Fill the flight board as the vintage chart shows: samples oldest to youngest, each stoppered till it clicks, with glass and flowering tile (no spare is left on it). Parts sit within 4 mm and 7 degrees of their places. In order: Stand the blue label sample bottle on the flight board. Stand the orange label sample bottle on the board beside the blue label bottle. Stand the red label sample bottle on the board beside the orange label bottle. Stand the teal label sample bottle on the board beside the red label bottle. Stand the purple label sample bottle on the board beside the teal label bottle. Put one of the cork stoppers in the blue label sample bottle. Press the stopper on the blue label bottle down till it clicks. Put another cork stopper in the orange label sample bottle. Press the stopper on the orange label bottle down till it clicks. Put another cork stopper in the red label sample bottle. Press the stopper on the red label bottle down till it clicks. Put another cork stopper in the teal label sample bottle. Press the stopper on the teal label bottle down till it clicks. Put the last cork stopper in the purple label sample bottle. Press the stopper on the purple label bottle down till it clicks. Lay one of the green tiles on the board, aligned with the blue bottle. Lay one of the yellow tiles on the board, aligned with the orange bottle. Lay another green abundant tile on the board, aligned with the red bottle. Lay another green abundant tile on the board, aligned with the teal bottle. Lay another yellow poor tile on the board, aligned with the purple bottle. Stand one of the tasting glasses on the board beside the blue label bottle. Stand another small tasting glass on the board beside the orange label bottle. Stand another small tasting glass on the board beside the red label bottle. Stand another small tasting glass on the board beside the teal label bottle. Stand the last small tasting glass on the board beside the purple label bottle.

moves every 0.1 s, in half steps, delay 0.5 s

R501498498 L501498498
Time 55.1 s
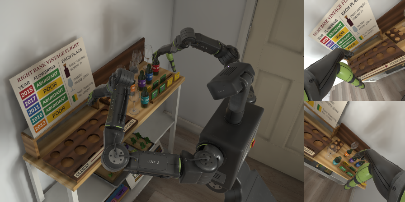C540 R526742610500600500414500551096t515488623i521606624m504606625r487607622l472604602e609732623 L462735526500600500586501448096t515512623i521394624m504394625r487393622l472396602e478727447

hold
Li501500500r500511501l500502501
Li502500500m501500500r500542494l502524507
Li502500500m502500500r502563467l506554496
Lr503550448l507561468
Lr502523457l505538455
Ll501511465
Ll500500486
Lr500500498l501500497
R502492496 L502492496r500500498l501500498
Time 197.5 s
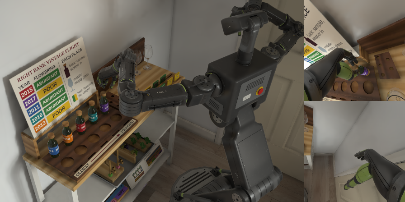C540 R626728686500600500465500594096t515488623i521606624m504606625r487607622l472604602e702716666 L460762598497600501597503474021t515471624i524435626m506435625r490459566l478461559e488718515

L582524567502518501500e494498582
L582526567502518501500e499500589
L582528567502518501500
L580532566501518503500
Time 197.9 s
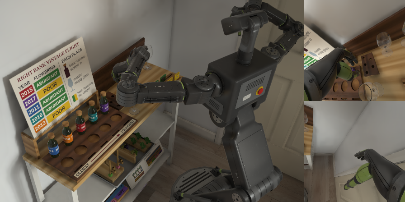C540 R626728687500600500465500594096t515488623i521606624m504606625r487607622l472604602e702716666 L478765613496600502593505463022t515472624i524435626m506435625r490460566l478461559e484716530

L577534565502516501500
L576536562502512501500e523514594
L568536555502510501500
L555534545502508501500
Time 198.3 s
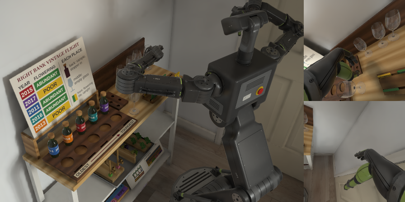C540 R626728687500600500465500594096t515488623i521606624m504606625r487607622l472604602e702717666 L495771628495600503587506451022t515472624i524435626m506435625r490460566l478461559e484716549

L537532531
L522530516
L509518504
hold
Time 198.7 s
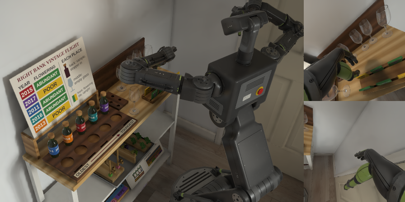C540 R626728687500600500465500594096t515488623i521606624m504606625r487607622l472604602e702717666 L512779643494600504581507442022t515472624i524435626m506435625r490460566l478461559e488719569

L499498497500502500500
hold
hold
hold
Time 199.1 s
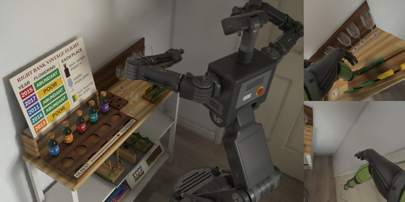C540 R627728687500600500465500594096t515488623i521606624m504606625r487607622l472604602e702717666 L520786649494600504580508440022t515472624i524435626m506435625r490460566l478461559e491724576

hold
hold
L497498497
hold
